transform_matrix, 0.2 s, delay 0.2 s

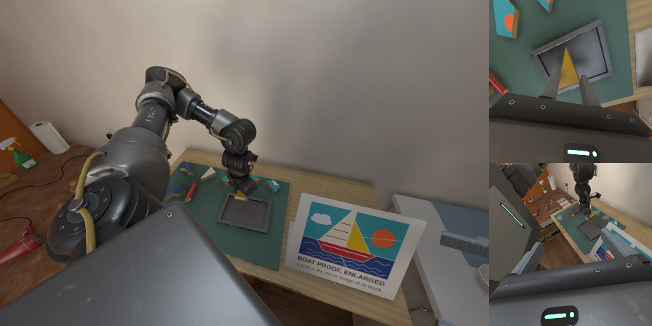R 324 -60 1398, -9 91 -41, 100 9 0, 110. L 402 378 1082, 16 6 -99, -4 -100 -7, 37. Base. Camera 108 61 1634, 51 54 -67, 73 -69 0
right matrix: -0.036 0.996 -0.087 0.324 0.409 0.094 0.908 -0.060 0.912 -0.003 -0.411 1.398; gripper: 0.110
left matrix: 0.986 -0.042 0.160 0.402 -0.052 -0.997 0.058 0.378 0.157 -0.065 -0.985 1.082; gripper: 0.037
base: 0.000 0.000 0.000

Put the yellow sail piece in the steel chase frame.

left matrix: 0.995 -0.051 0.085 0.402 -0.054 -0.998 0.033 0.379 0.083 -0.037 -0.996 1.045; gripper: 0.000
